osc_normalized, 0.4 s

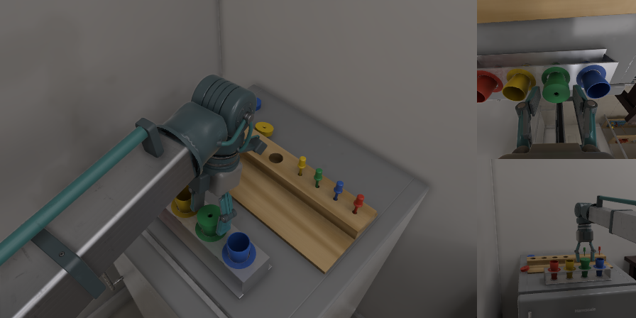R 735 129 102, -20 0 -98, -1 -100 0, 58. Camera 515 -172 652, 47 49 -74, 71 -70 -1

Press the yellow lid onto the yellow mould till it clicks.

[0.122, 0.049, 0.138, -0.004, -0.009, 0.007, -0.21]
